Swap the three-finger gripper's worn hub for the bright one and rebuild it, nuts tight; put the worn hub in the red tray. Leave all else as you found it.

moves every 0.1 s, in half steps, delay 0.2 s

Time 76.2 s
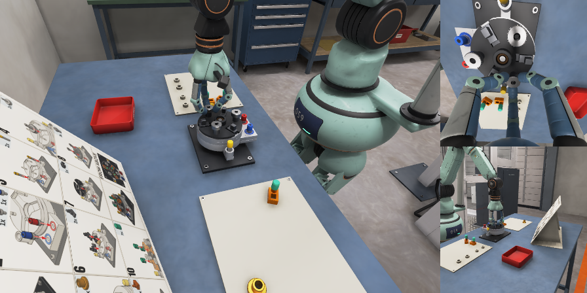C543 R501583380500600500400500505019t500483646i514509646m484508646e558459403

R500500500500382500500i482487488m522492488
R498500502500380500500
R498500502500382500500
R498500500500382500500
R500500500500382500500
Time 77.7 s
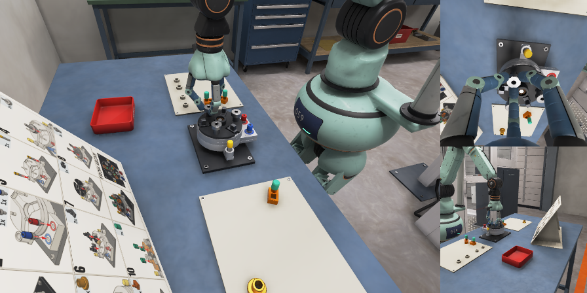C543 R501583380500600500599500489019t500483646i515508646m485509646e558459403

Rt500508497i489493495m511495495
R500500500500502500500t500503499i496497499m504498499
Rt500499500i501500500m499501500
R498502500500504500500t500497500i502501500m498502500
R500502500500512500500t500496499i504502499m497502499
R500500500500550500500
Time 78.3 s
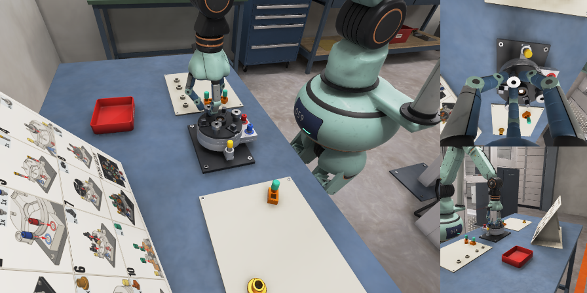C543 R501583380500600500599500488022t500481647i517509647m483510647e558459403

R500500500500592500500t500498500
R500500500500612500500i502501500m498501500
R500500500500620500500t500499501
R500500500500618500500
R500500500500618500500t500499500i500501500
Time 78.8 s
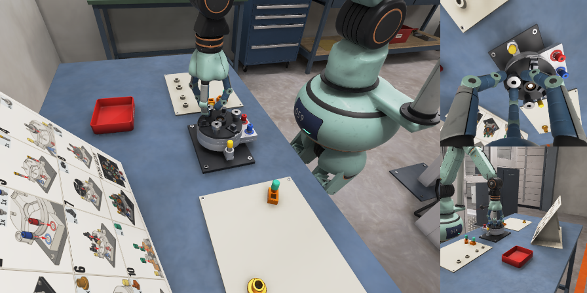C543 R501583380500600500569500427030t500477646i520511646m481512646e558459403

R500500500500618500500
R500500500500618500500
R500500500500618500500
R500500500500616500500
R500500500500618500500
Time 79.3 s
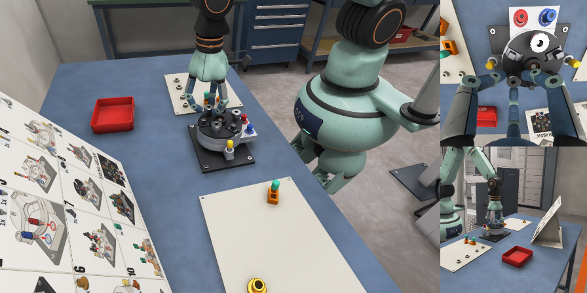C543 R501583380500600500465500406031t500476646i521512646m480512646e558459403

R500500500500618500500
R500500500500618500500
R500500500500616500500
R500500500500618500500
R500500500500616502500
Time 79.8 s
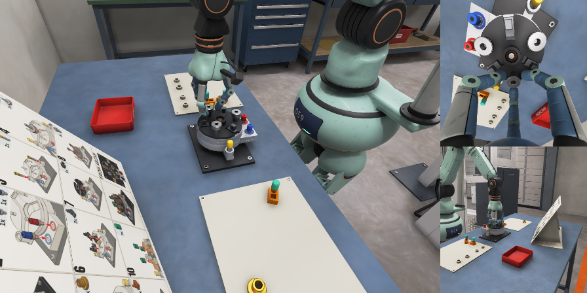C543 R501583380500600500401500490031t500476646i520512646m480512646e558459403

R500500500500616502500
R500500500500618500500
R500500500500618500500
R500500500500616500500
R500500500500616500500
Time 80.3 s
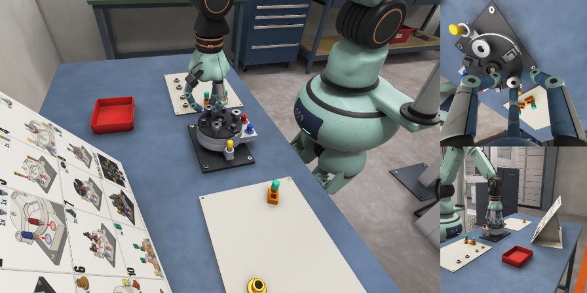C543 R501583380500600500446500584031t500476646i520512646m480512646e558459403

R500500500500618502500
R500500500500618502500
R500500500500610500500
R500500500500568500500
R500500500500526500500
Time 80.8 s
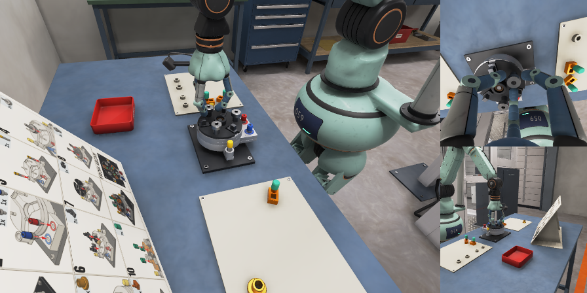C543 R501583380500600500550500587031t500476646i520512646m480512646e558459403

hold
hold
R500500500500498500500t500504500i496498500m503498500
R500500500500496500500
R500500500500496500500t500504500
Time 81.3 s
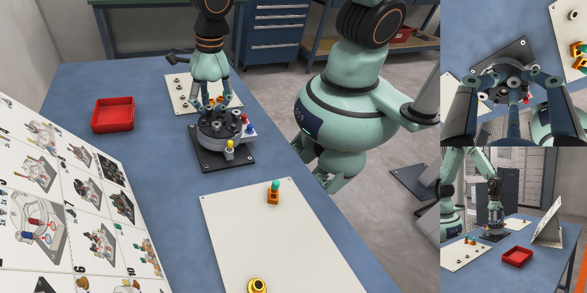C543 R501583380500600500567500574031t500476646i520512646m480512646e558459403

R500500500500496500500t500504500i496498500m503498500
R500500500500496500500t500504500i496498500m503498500
R500500500500488500500t500499500i501500500m501499500
R500500500500450500500t500505498i493496497m506496497
R500500500500406500500t500511494i486491491m514492492
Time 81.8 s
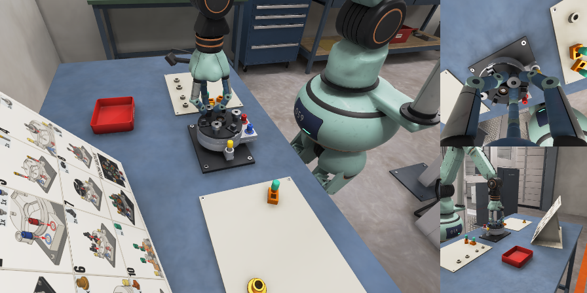C543 R501583380500600500563500577022t500481647i516510647m483510647e558459403

R500500500500386500500t500516492i480488488m520489488
R500500500500382500500m519491489
R500498500500382500500i483488489
R500498500500382500500
R500498500500382500500
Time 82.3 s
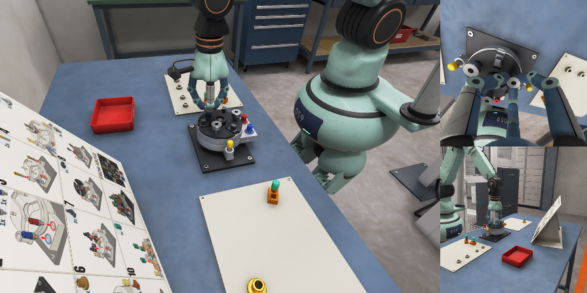C543 R501583380500600500478500598019t500483646i514509645m484508645e558459403

R500498500500380500500
R500500500500382500500
R500498500500382500500
R498498500500380500500
R498500500500380500500
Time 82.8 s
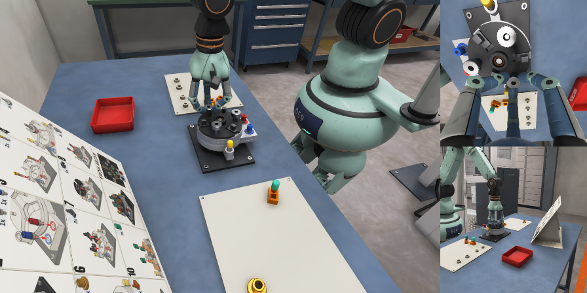C543 R501583380500600500403500524019t500483646i514509645m484508645e558459403

R498498500500382500500
R498498500500382500500
R498500500500380500500
R500500500500380500500i483489490m518493490
R498498500500382500500
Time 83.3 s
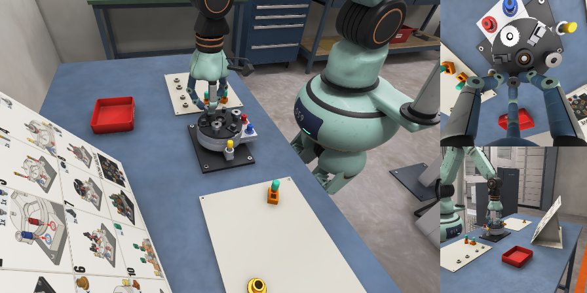C543 R501583380500600500436500423019t500483646i515509645m484508645e558459403

R498498500500380500500
R500500500500382500500
R500500500500382502500
R500500500500382502500
R500500500500380500500
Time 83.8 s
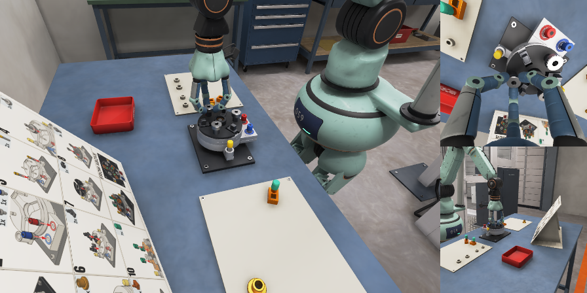C543 R501583380500600500540500409019t500483645i515509646m485508645e558459403

R500500500502382500500
R500500500500390500500
R500500500500430500500
R500500500500476500500
hold
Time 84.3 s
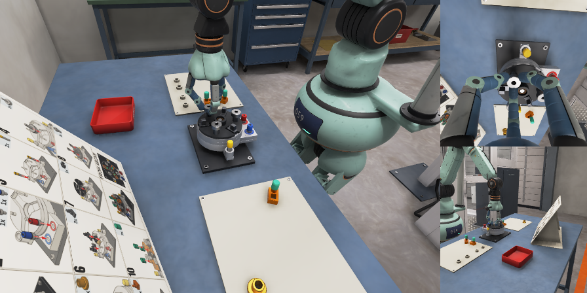C543 R501583380500600500599500489019t500483645i515509646m485509645e558459403

hold
R500500500500502500500t500510495i486491492m514494493
R500500500500504500500t500504499i495497498m505498498
Rt500499500i501501500m499500500
R500500500500510500500t500497500i503502500m497501500
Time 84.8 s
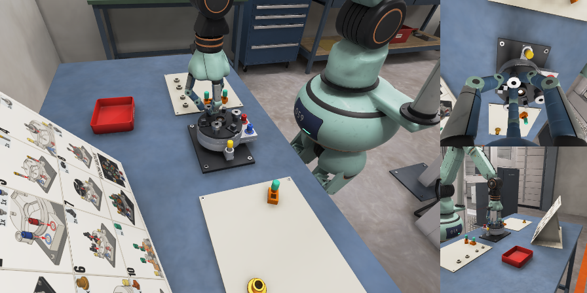C543 R501583380500600500600500493019t500483645i515509646m485509645e558459403

R500500500500552500500t500497500m497502500
R500500500500596500500
R500500500500614500500
R500500500500618500500t500498500i502501500
R500500500500618500500m499501500
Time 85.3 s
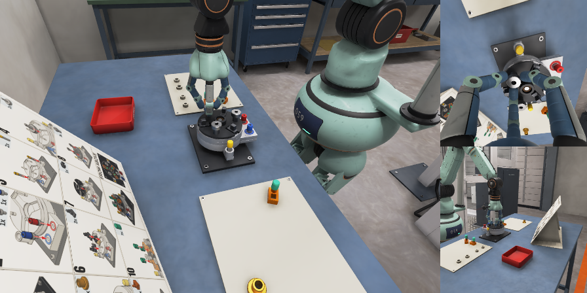C543 R501583380500600500584500446026t500479646i518511646m481511646e558459403

R500500500500620500500t500497501i502501501m499501501
R500500500500616500500
R500500500500620500500m499501501
R500500500500618500500i501500500
R500500500500618500500
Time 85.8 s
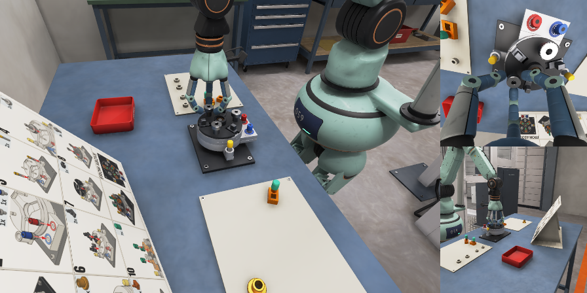C543 R501583380500600500489500401031t500476647i520512647m480512646e558459403

R500500500500618500500
R498500500500620500500
R498500500500620500500
R500500500500618500500
R502500500500618500500
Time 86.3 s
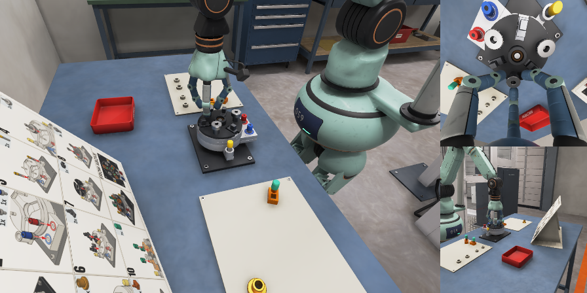C543 R501583380500600500406500466032t500476647i521512647m480512647e558459403

R500500500500620500500
R500500500500618502500
R500500500500618502500
R500500500500618500500
R500500500500620500500
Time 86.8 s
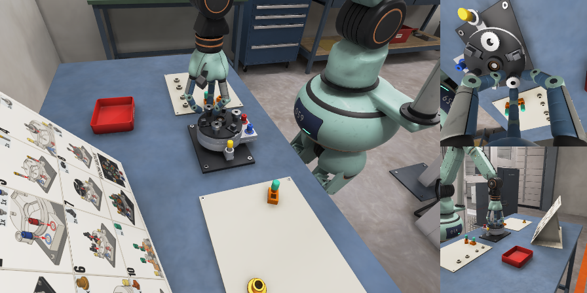C543 R501583380500600500428499569032t500476647i521512647m480512647e558459403

R500500500500618500500
R500500500500618500500
R500500500500618500500
R500500500500612502500
R500500500500568502500
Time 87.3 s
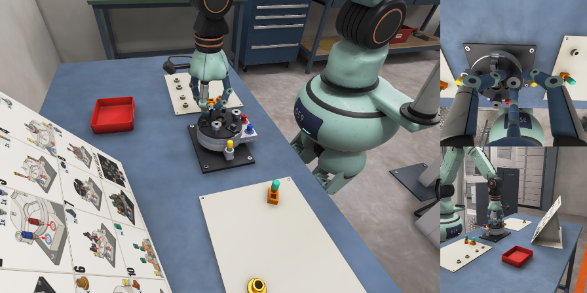C543 R501583380500600500531500595032t500476647i521512647m480512647e558459403

hold
hold
hold
Rt500506500i496497500m504497500
R500500500500498500500
R500500500500496500500t500506500i496497500m504497500
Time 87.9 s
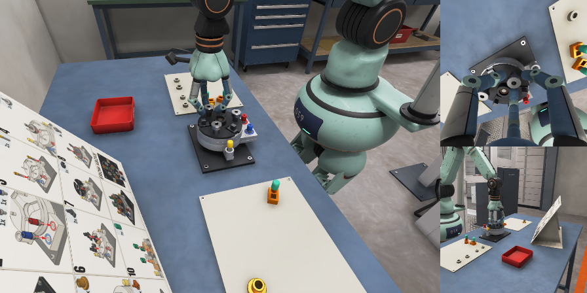C543 R501583380499600500567500575032t500476647i521512647m480512647e558458403

Rt500506500i495498500m505497500
R500500500500496500500t500501500i495498500m501500500
R500500500500488498500t500502499i498500499m502499499
R500500500500450498500t500508496i492495495m510494495
R500500500500406500500t500513493i486491491m516491491
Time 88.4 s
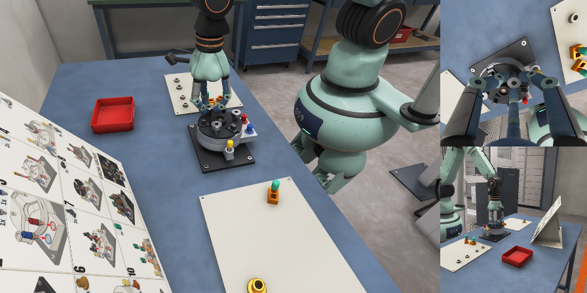C543 R501583380499600500564500577022t500482648i516509648m483510648e558458403

R500500500500386500500t500514493i485490491m517491490
R500498500500384500500t500515493i484489491m519490490
R500498502500382500500t500516492i483488489m520490488
R500498502500380500500i482488489m521489488
R500498502500382500500t500517492
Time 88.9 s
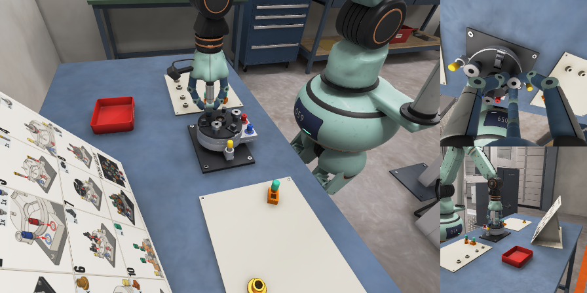C543 R501583380500600500479500598019t500484646i515509646m484508646e558459403

R500498502500380500500i482488489m521490488
R500498502500380500500
R498498500500380500500
R498498500500382500500
R498498500500382500500
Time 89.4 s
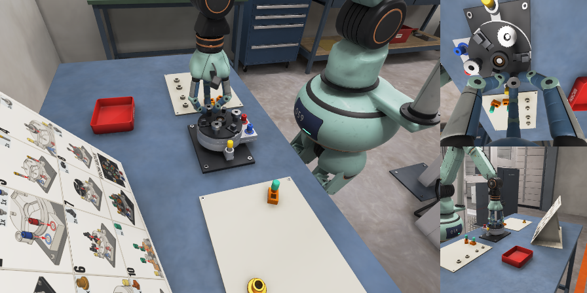C543 R501583380500600500403500524018t500483647i515508646m485509646e558459403

R498498500500382500500
R498498500500380500500
R498498500500384500500
R498498500500382500500
R498498500500380500500
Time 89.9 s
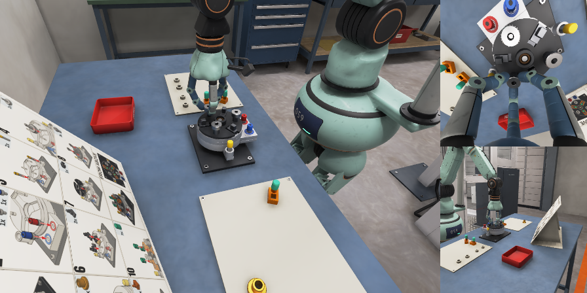C543 R501583380500600500435500424018t500483647i515508646m485509646e558458403

R498498500500382500500
R498498500500382500500
R498498498500380500500
R500498498500380500500
R500498498500380500500
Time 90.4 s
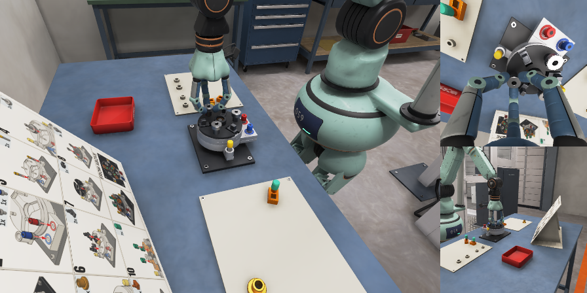C543 R501583381500600500540500408018t500484647i515509646m485509646e558459404

R500498500500382500500
R500498500500392500500
R500498500500430500500
hold
R500500500500496500500t500514493i484489491m517490491
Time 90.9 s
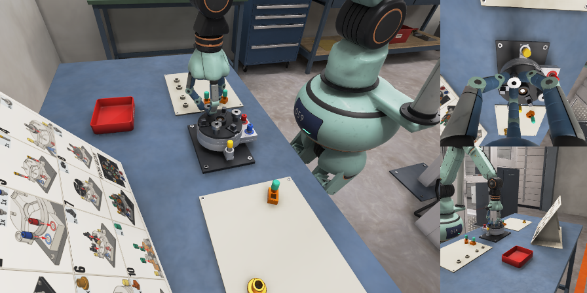C543 R501582380500600500599500488018t500484647i515509646m485509646e558459403

Rt500512495i487490493m514492493
Rt500509496i490492495m511494495
R500498500500502500500t500503498i496497498m504498498
Rt500499500i501501500m499500500
R500500500500504500500t500497500i502502500m498501500
R500500500500512500500t500495500i504502500m496502500
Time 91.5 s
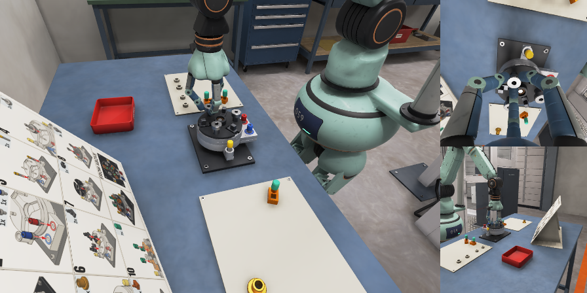C543 R501582380500600500600500493020t500483647i516509647m484510647e558459403

R500500500500552500500t500493499i505503499m495503499
R500500500500594500500t500495500i504502500
R500500500500612500500t500498500i501501500m498501500
R500500500500618500500
R500500500500618500500
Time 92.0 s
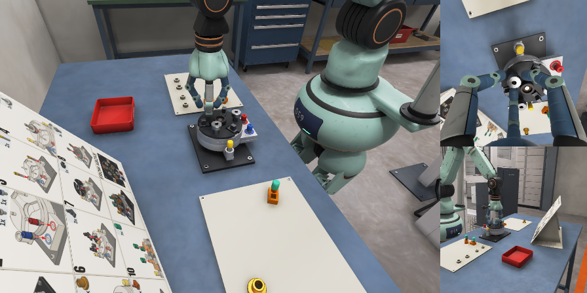C543 R501582380500600500584500446033t500476647i521512646m479512646e558459403

R500500500500618500500
R500500500500618500500
R500500500500618500500
R500500500500620500500
R500500500500620500500
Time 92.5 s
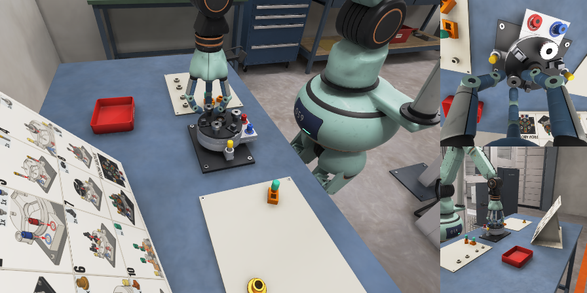C543 R501582380500600500490500401032t500476647i520512646m479512647e558458404

R500500500500616500500
R500500500500616500500
R500500500500620500500
R500500500500620500500
R500500500500620500500
